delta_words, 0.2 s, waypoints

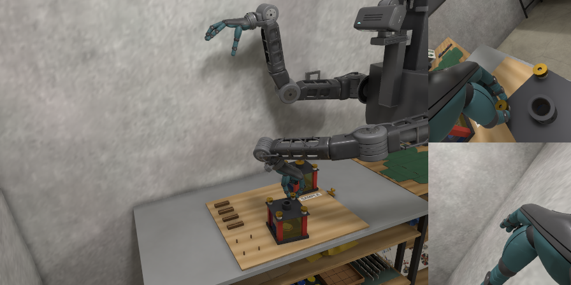R 16 121 1233, -58 81 -13, -78 -59 -19, 96, tips 15 -12 123, 21 106 124, 4 106 125, -13 107 122. L 241 686 1015, -2 100 1, -100 -2 3, 16, tips 17 -32 124, 24 -63 126, 6 -63 126, -11 -43 56. Base. Camera 830, -4 39 92, 99 10 0

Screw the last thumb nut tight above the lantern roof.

R right 0 L right 0 tipnear 1 cw 14 open 6t500504500i500496500m500496500r500500500 B500500500
